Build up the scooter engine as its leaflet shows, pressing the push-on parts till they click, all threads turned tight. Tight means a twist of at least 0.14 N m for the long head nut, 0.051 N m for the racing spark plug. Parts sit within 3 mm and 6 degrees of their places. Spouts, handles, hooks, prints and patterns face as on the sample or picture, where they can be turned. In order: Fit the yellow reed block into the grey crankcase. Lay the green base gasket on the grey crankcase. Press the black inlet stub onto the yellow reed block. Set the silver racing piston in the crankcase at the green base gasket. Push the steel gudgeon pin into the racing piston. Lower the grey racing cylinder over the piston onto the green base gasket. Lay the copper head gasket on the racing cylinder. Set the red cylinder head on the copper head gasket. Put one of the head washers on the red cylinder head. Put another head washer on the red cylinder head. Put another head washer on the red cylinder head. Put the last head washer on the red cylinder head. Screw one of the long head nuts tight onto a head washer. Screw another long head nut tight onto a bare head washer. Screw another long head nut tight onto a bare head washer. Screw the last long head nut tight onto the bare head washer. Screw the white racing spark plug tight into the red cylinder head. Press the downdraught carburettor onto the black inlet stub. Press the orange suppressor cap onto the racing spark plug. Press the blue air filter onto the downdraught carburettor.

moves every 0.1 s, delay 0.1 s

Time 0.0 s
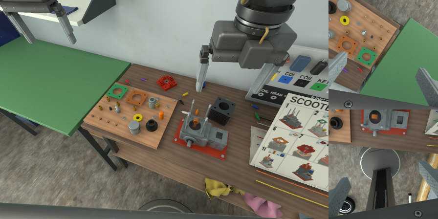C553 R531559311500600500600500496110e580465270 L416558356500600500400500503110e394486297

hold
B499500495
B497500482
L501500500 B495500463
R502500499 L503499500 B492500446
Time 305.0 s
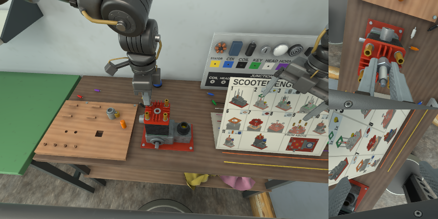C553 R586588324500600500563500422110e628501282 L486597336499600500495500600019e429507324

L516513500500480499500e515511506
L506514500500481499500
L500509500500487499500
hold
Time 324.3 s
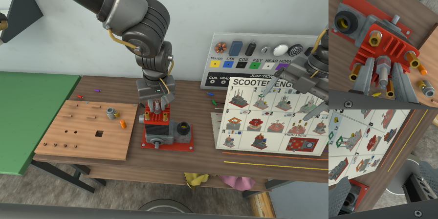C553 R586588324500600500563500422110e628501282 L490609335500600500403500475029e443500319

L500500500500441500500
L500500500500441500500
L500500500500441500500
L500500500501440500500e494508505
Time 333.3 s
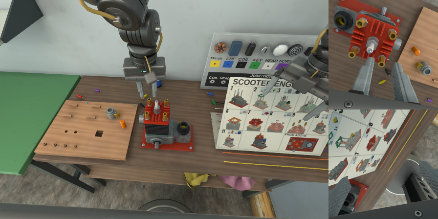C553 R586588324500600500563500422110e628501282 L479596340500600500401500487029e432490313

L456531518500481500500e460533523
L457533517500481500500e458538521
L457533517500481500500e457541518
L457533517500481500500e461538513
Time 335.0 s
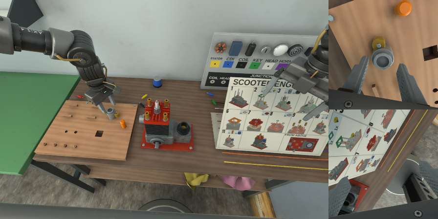C553 R586589324500600500563500422110e628501282 L434636357500600500444500417045e394532324

L500513501
L499515501
L499512500
L499507500
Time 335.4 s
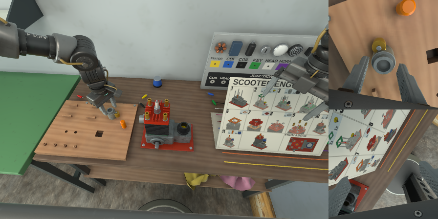C553 R586589324500600500563500422110e628501282 L434641357500600499444500417045e395536325

hold
hold
L501500499501500501473
hold
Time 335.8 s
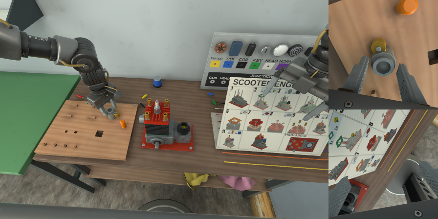C553 R586589324500600500563500422110e628501282 L434642358500600500444500417045e395536326

L500500500500500500500
hold
hold
hold
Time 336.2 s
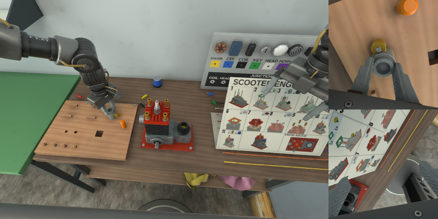C553 R586589324500600500563500422110e628501282 L434642358500600500444500417031e395536326

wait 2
L500490500
L503480500
L516473501
L531474500
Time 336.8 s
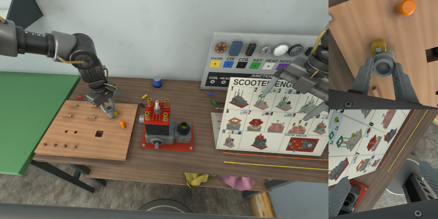C553 R586588324500600500563500422110e629501282 L436636358500600500445500417031e396532325

L545478504
L551483508
L554487511
L554489512
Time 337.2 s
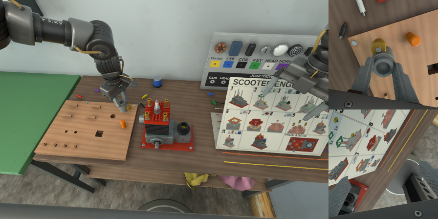C553 R586589324500600500563500422110e628501282 L455629361500600500444500417031e411529329

L553490513
L553490513
L553490513
L554490513
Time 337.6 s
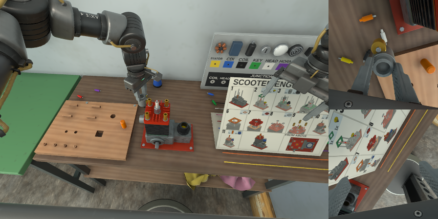C553 R586589324500600500563500422110e628501282 L477625366500600500444500417031e432529332

L554489513
L553489511
L554489508
L553489503
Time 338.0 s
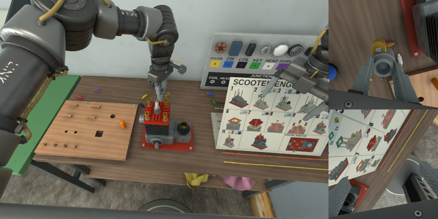C553 R586589324500600500563500422110e628501282 L499621371500600500444500417031e456531330

L548489492
L540489480
L521492465
L505493453
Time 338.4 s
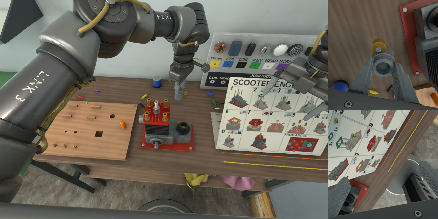C553 R586589324500600500563500422110e628501282 L515618364499600500444500417031e467530325

L492493447
L489494445
L495495447
L504496453
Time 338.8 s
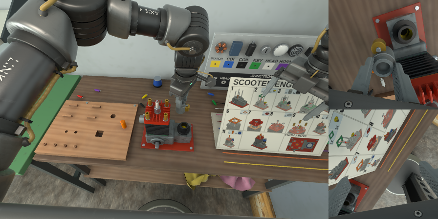C553 R586588324500600500563500422110e629501282 L513616342500600501444501417031e457525328

L511500468
L512504482
L508504493
hold
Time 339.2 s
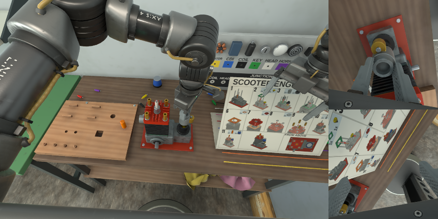C553 R586589324500600500563500422110e628501282 L517617333500600500444500417031e460526327

hold
hold
hold
L500501500
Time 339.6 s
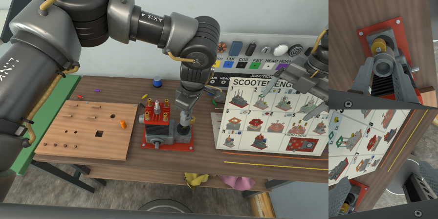C553 R586589324500600500563500422110e628501282 L517617333500600500444500417031e460526327

L500503500
L500505500
L500506500
L500507499
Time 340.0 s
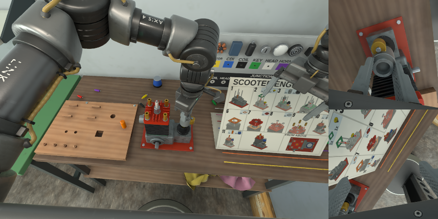C553 R586589324500600500563500422110e628501282 L517619334500600500444500417031e460527328

L500507499
L499508500
L500508500
L500505500
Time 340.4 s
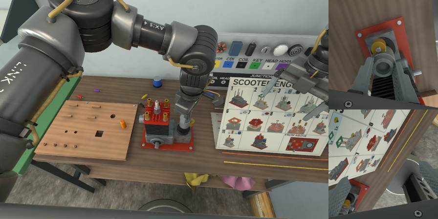C553 R586589324500600500563500422110e628501282 L517622334500600500444500417031e460530328

hold
hold
L500505500500499500500
L500511500
L500515500
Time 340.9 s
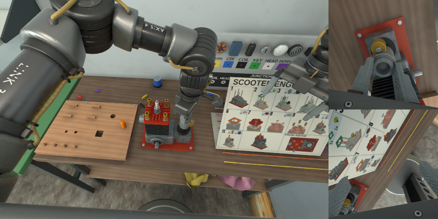C553 R586589324500600500563500422110e628501282 L517623334500600500445500417031e461530328

L500519500
L500519500
hold
hold
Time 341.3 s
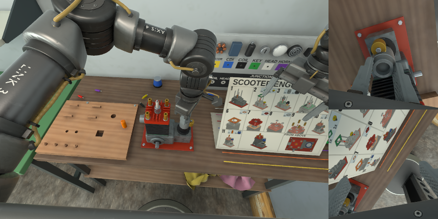C553 R586589324500600500563500422110e629501283 L517623335500600501445500416031e461531329

hold
L500513500
L500509500
L500504500
L500502500500500500511
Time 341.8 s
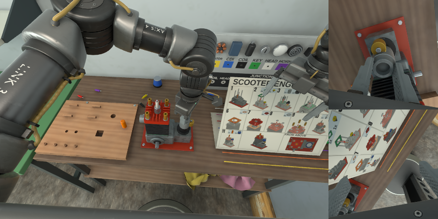C553 R586589324500600500563500422110e628501283 L517623334500600500445500416031e461531329

L500501500
hold
L500501499
hold
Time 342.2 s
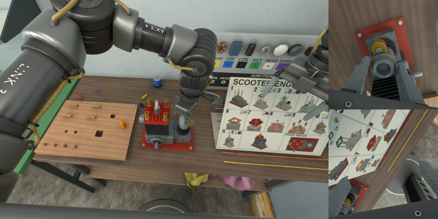C553 R586588324500600500563500422110e628501282 L517623334500600500445500416042e461531328

hold
hold
L500489500500499500500
L499476500500497500492
L497460500500493500500e493469493
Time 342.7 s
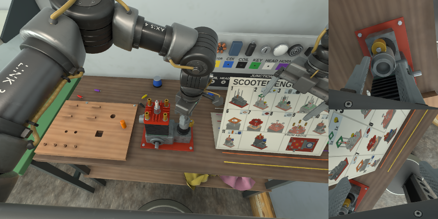C553 R586589324500600500563500422110e628501282 L517619333500600500447500415042e460528328

L494452500500490500500e491458489
L489450502500488500500e486457488
L483456502499487500500e480466491
L476466503499487500500e475470492
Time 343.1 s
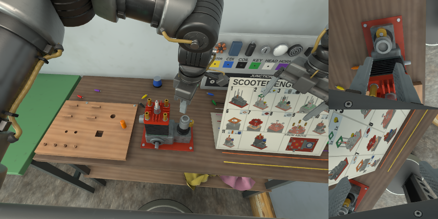C553 R586588324500600500563500422110e628501282 L513600334500600500461500408034e455512324

L470473505500487500500e471474493
L462483506500487500500e464484498
L456492506500486500500e458493502
L451502507500487500500
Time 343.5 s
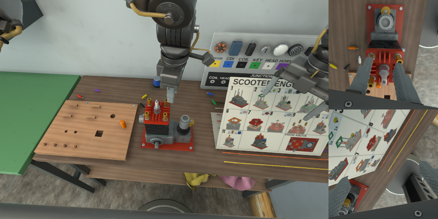C553 R586588324500600500563500422110e628501282 L499592336500600501479501402034e440504322

L448510508499487500500
L448517508499487500500
L449521508500487500500
L451526507500487501500
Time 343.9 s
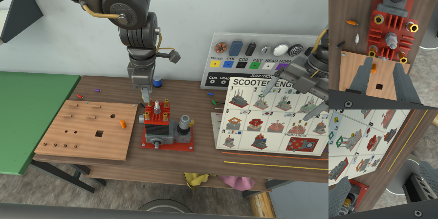C553 R586588324500600500563500422110e628501282 L478598339501600500497500400034e421509324

L453529507500487501500
L456534506500486500500
L461538506500487500500
L467542505500487500500e476528503
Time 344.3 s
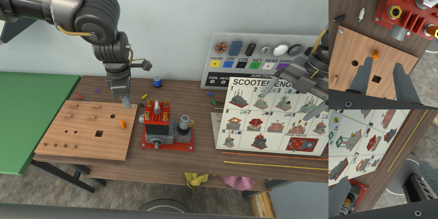C553 R586588324500600500563500422110e628501282 L460611341500600500516500401034e405519325

L473545504500487500500e482528503
L480548503500487500500e487535505
L487546502501487500500e491539506
L493537501501487500500e494533505
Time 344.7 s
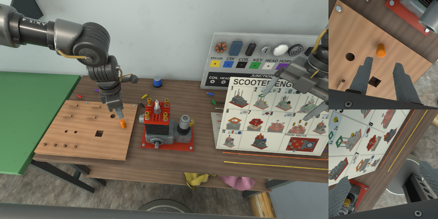C553 R586588324500600500563500422110e628501282 L451630343500600500534500406034e399533327

L497525500500488500500
L500512500500492500500
L501504499
hold
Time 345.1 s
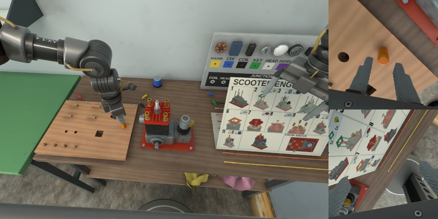C553 R586589324500600500563500422110e628501282 L450637343500600500545500411034e399539328

hold
hold
L499511501
L499522501
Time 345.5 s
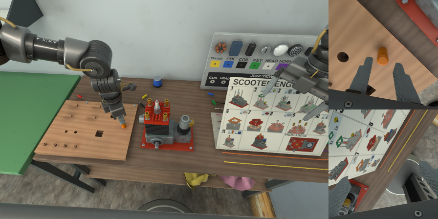C553 R586588324500600500563500422110e628501282 L450638343500600500545500410034e399540328

L499526500
L500521500
L500512500
hold
